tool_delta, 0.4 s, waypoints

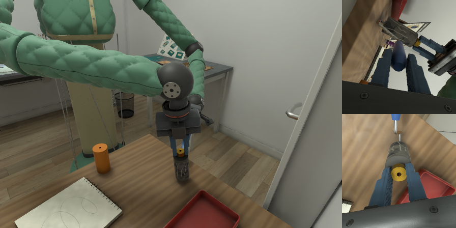R 38 347 423, 13 99 8, 99 -13 3, 22. L 78 396 578, -20 12 -97, 16 -97 -16, 23. Base. Camera 472, 2 48 88, 100 -3 0

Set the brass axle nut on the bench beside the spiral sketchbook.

R500501500500500405478 L500500500500500500491 B500500500
